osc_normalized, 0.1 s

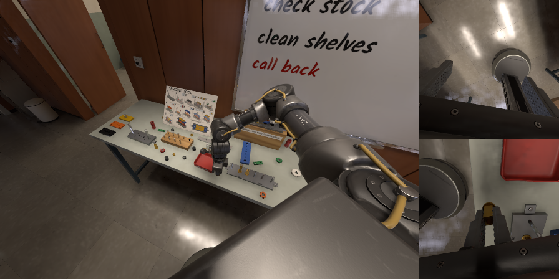R 454 -265 87, 1 0 -100, 78 -62 1, 13. L 467 429 470, 0 0 -100, 0 -100 0, 110. Base. Head -28 46. Camera 122 -38 748, 61 -33 -72, -47 -88 0

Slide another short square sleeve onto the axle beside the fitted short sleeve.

[-0.045, -0.094, 0.079, 0.000, -0.002, -0.028, 0.88, 0.000, 0.000, 0.000, 0.000, 0.000, 0.000, -1.00, 0.000, 0.000, 0.000, 0.000, 0.000]
